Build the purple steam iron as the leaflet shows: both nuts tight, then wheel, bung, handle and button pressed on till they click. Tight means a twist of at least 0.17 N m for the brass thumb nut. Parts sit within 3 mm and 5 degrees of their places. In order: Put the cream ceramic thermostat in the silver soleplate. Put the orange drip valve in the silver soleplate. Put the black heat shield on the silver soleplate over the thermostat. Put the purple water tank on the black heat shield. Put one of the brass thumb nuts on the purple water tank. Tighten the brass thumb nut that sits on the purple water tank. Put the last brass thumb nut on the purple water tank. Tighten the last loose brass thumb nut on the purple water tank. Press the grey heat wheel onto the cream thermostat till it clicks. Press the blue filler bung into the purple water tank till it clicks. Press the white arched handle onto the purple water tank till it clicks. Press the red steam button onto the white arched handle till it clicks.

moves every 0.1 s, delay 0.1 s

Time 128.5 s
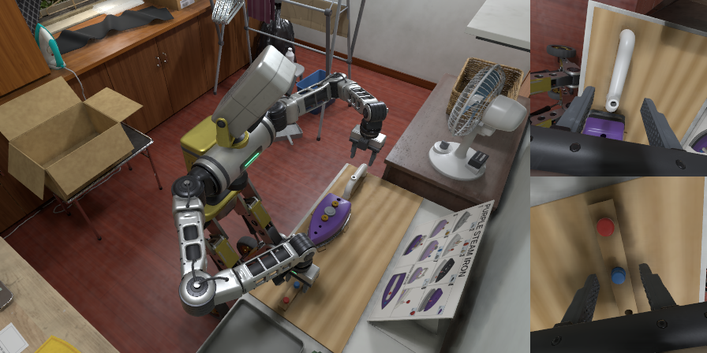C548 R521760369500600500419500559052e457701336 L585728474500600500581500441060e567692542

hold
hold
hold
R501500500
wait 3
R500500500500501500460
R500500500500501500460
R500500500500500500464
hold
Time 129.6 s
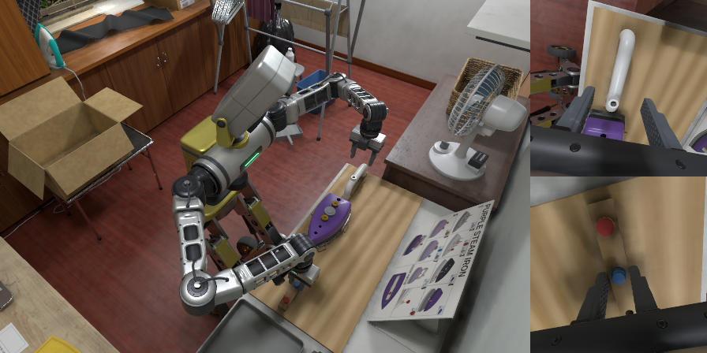C548 R521760369500600500419500559015e458701336 L585728474500600500581500441060e567692542

hold
hold
R500497500
R500491500
R501482502e502489500
R503473507
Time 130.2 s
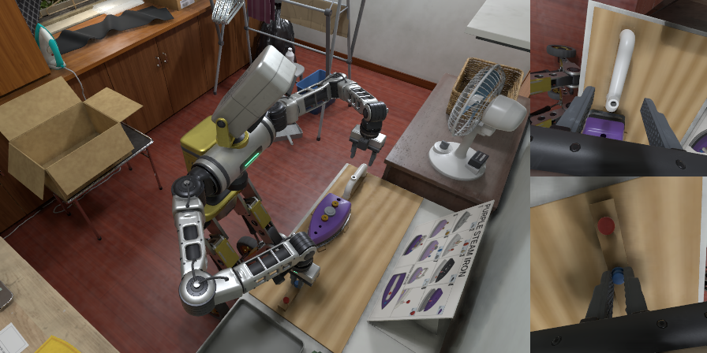C548 R522756370500600500419500559014e458699336 L585728474500600500581500441060e567692542

R508469518
R514471533500499500500
R520475545
R523479552
R524482552500499500500
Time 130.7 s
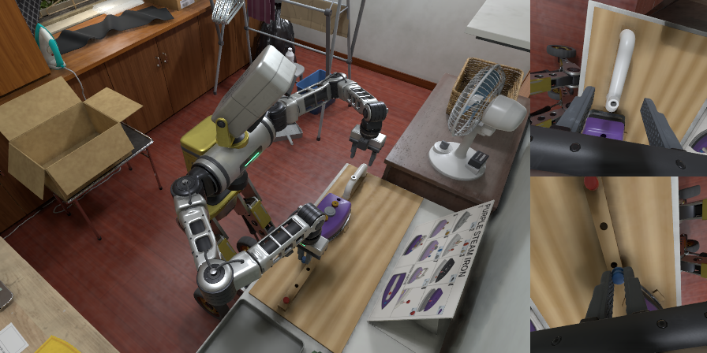C548 R530741388500600499419500558014e475692342 L585728474500600500581500441060e567692542

R522485550e543487527
R519490544e536490526
R515497535e527494522
R510504523501499500500
R505509511
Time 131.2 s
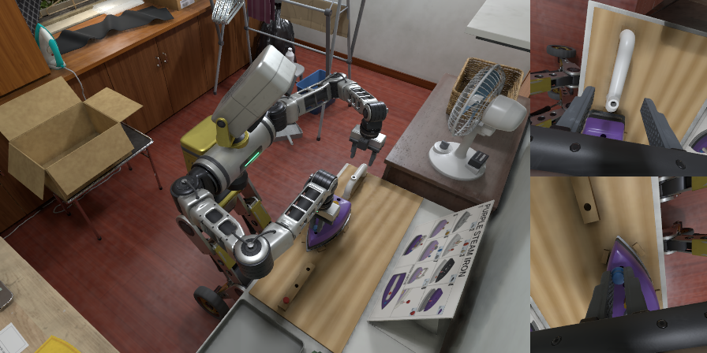C548 R539738409500600500418500557014e492688355 L585728475500600500581500441060e567692542

R501509503
hold
hold
hold
R501501500
R501504500
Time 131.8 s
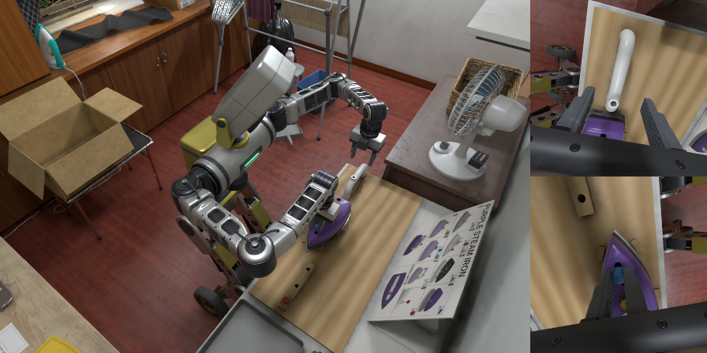C548 R539740410500600500418500557014e493689355 L585728474500600500581500441060e567692542

R501506500
R500506500500499500500
R500506500
R500506500
R500506500
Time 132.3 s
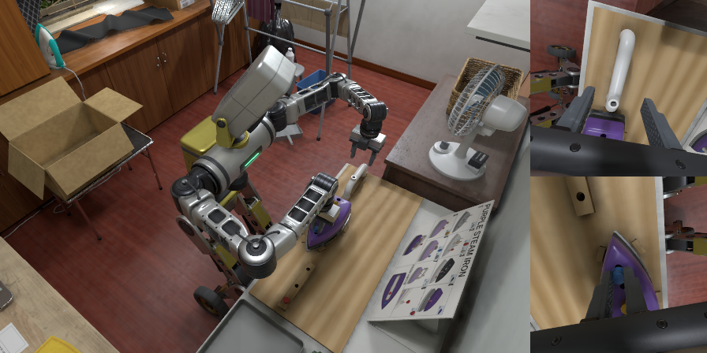C548 R539743410500600500417500556014e493691355 L585728474500600500581500441060e567692542

R500505500
R500505500
R500506500
R500507500
R500508500
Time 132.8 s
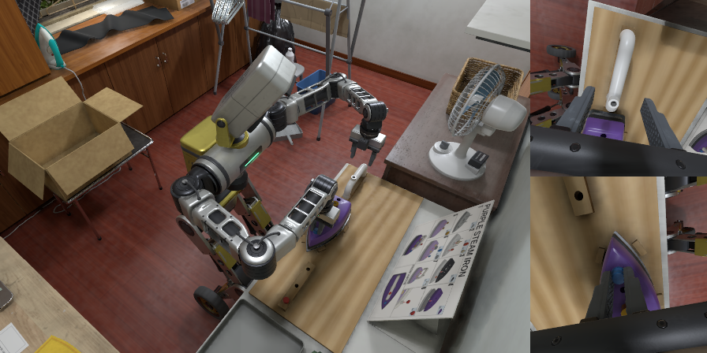C548 R539745410500600500417500556014e493692355 L585728474500600500581500441060e567692542

R500510500
R500499500
hold
hold
hold
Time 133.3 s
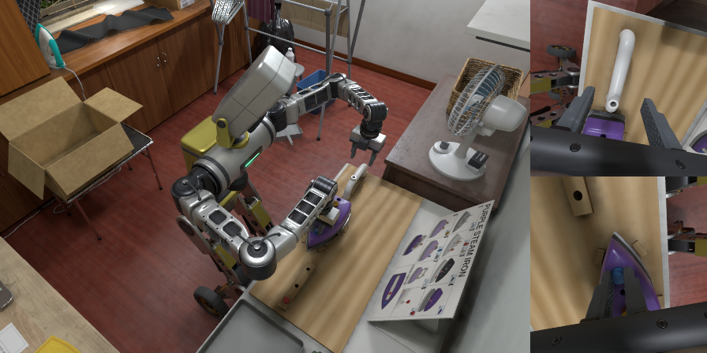C548 R539746410500600500417500556014e493692355 L585728474500600500581500441060e567692542

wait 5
R500500500
hold
hold
hold
R500498500500500500528 L500506500
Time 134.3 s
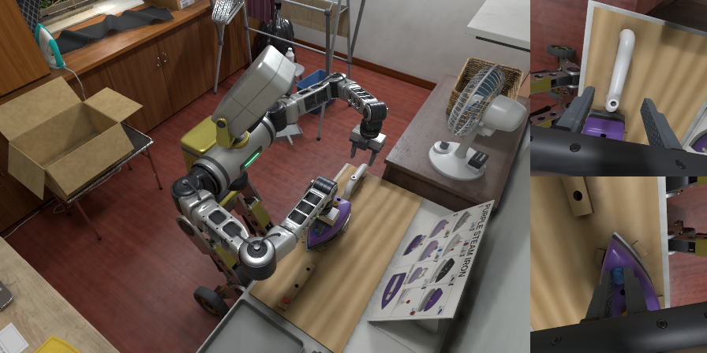C548 R539746410500600500417500556014e493692355 L585728474500600500581500441060e567692542

R500497500 L500513500
R500497500 L500521500
R500498499 L500526500
R499494498 L500522500
R497489495 L500514500
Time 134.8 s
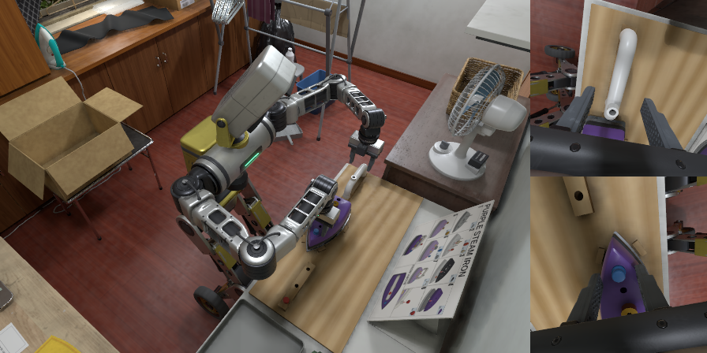C548 R539745410500600500417500556042e493691355 L585737474500600500581500441060e567695543

R491485483 L500507500
R484483469500501500500
R478483457
R474484449500501500500
R472485445500501500500
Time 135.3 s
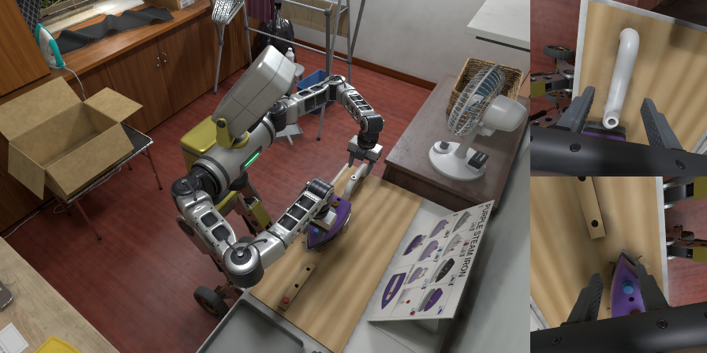C548 R532736395500600500418500557042e477688344 L585740474500600500581500441060e566695543

R471486444
R472487446500501501500
R474488449
R478490457
R482492465499501500500
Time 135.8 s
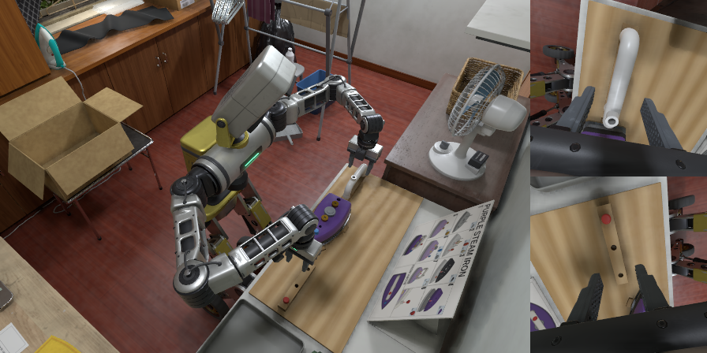C548 R517729366500600501419500558042e452689336 L585740474500600500581500441060e566695543

R488494476
R493497486e487497499
R497499494
hold
R500500500
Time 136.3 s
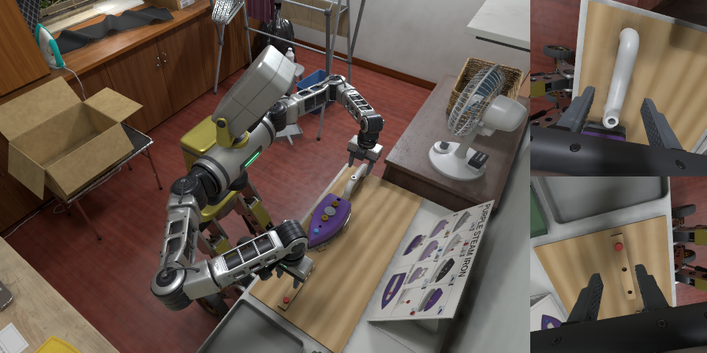C548 R512727357500600500419500559042e446688335 L585740474500600500581500441060e566695543

hold
L500501500
L500508500
L499516500
R500500500 L499522500
L500523500
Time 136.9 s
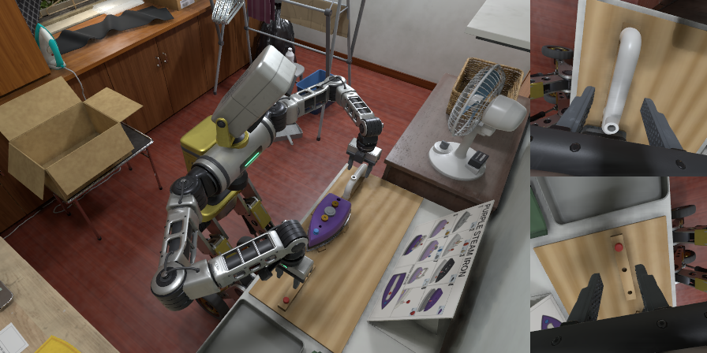C548 R512727357500600500419500559042e446688335 L585746474500600500581500441060e566696544

L500518500
L500511500
L500505500
hold
hold
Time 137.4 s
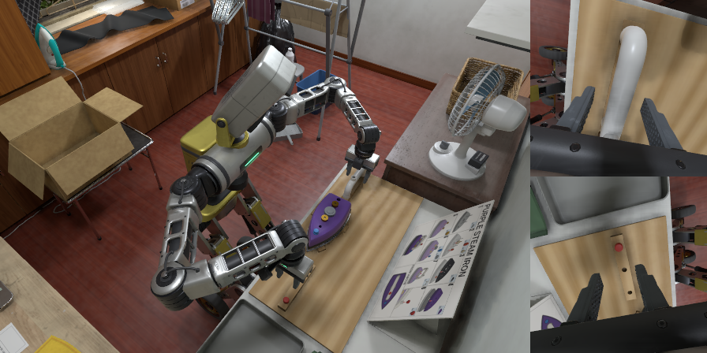C548 R512727357500600500419500559042e446688335 L585751474500600500581500441060e566698544

hold
L500500500500500500460
L500500500500500500460
L500500500500500500469
hold
L500497500
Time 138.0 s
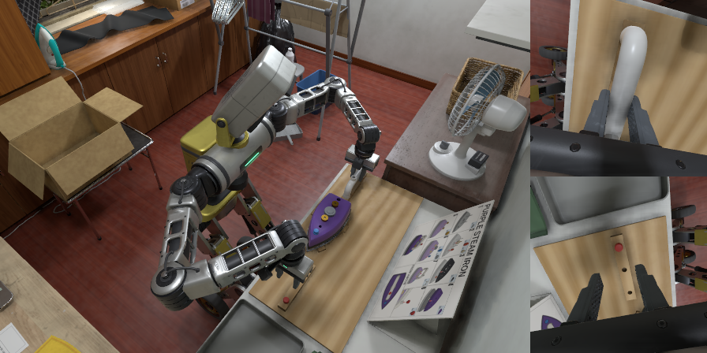C548 R512727357500600500419500559042e446688335 L585751474500600500581500441024e566698544

L500491500
L500480499
L499467498
L496459494
L491458485
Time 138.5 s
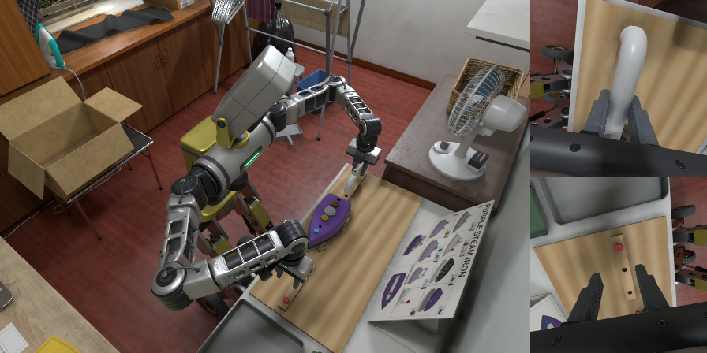C548 R512727357500600500419500559042e446688335 L585738473500600500581500441024e567695542

L483463474500499500500e514484475
L475470462
L470476455
L468482451
L467487450500499501500
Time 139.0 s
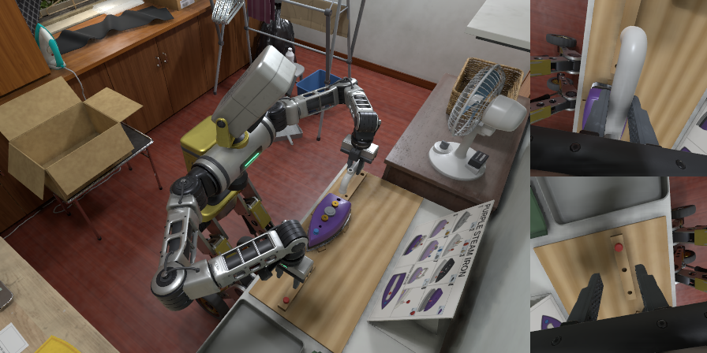C548 R512727357500600500419500559042e446688335 L571723453500600500581500442024e576687523

L467491450e509484447
L469497454
L474504461499499500500
L481514472
L489523484
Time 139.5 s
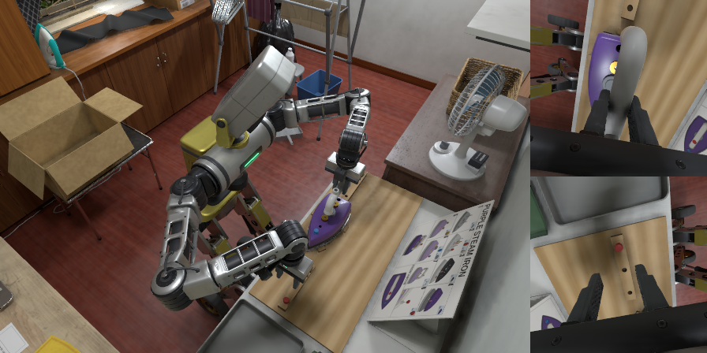C548 R512727357500600500419500559042e446688335 L557724431500600500582500443024e579683498

L496523492
L499518497
L500510500
L500504501
hold
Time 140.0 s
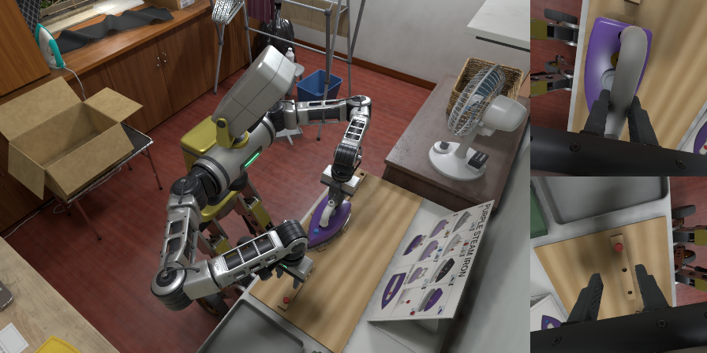C548 R512727357500600500419500559042e446688335 L555732429500600500582500443024e579687497

hold
L500500500
L499501501
L497503502
L496504502
L496504502
L497503502
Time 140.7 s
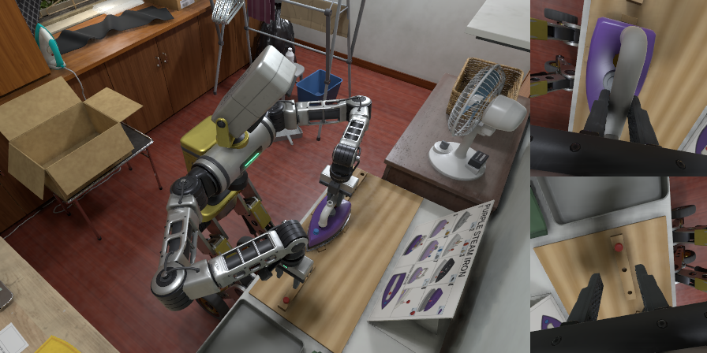C548 R512727357500600500419500559042e446688335 L554733430500600500582500443024e579688497

L498504502
L499505501
L499506500
L500505500
L500505500
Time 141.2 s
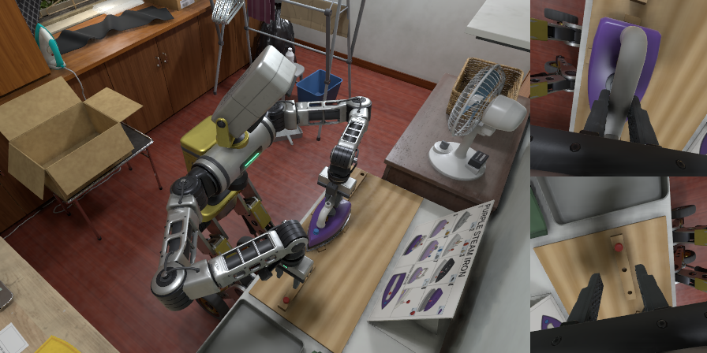C548 R512727357500600500419500559042e446688335 L553736430500600500582500443024e580689497

L500506500
L500506500
L500505500
L500506500
L500508500
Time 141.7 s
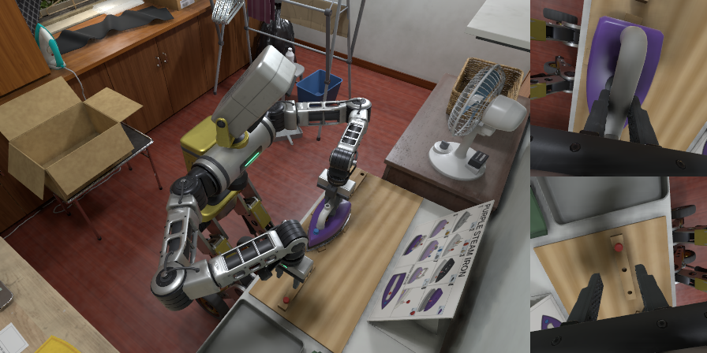C548 R512727357500600500419500559042e446688335 L553738430500600500582500443024e580690498

L500500500
hold
hold
hold
hold
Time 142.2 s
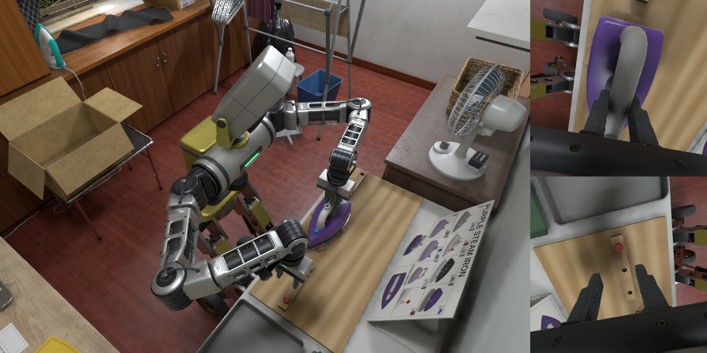C548 R512727357500600500419500559042e446688335 L553738430500600500582500443024e580690497

hold
L500499500
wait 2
R500505500 L500499500500499500536
R500513500
R500525500
R500534500 L500498500
R500541500 L500493500
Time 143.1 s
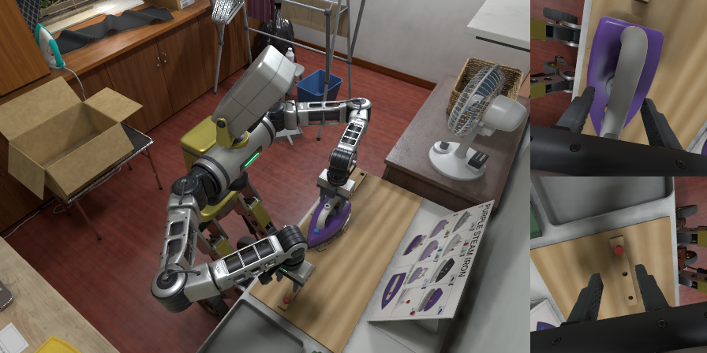C548 R513737357500600500419500559042e445692335 L553737431500600500583500444060e580690498

R500543500 L501485501
R500540500 L503476508500499500500
R500534500 L506470518500496500500
R500527500 L512472535500492500500
R500521500 L518478549500488500500
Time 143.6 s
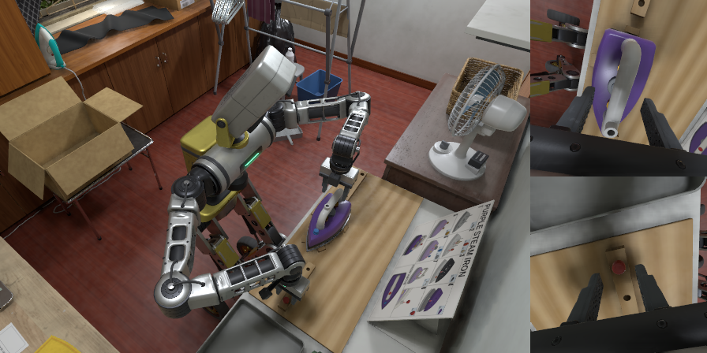C548 R512756357500600500419500559042e444700335 L556725438500600499586500449060e579685506

R500514500 L521485559501486500500
R500508500 L521489562501486500500e483504565
L522491562501486500500e477506564
R500501500 L521493560501486500500e473508558
L518495551501487501500
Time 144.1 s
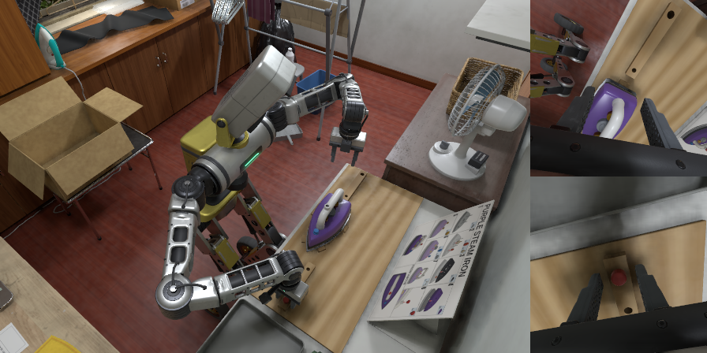C548 R512761357500600500419500559042e444701335 L568719470500600500596500473060e569688538

L514496541500490500500
L510498528501493500500
L506499518501496500500
L503500508
hold
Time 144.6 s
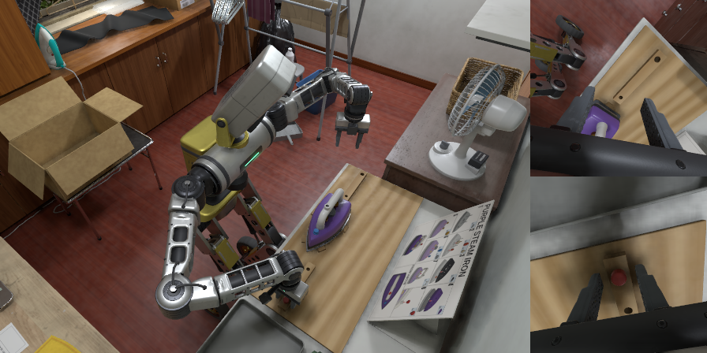C548 R512761357500600500419500559042e444701335 L572717484500600500599500484060e561691549

L500500500
hold
R501500500500500500466
hold
R500500500
hold
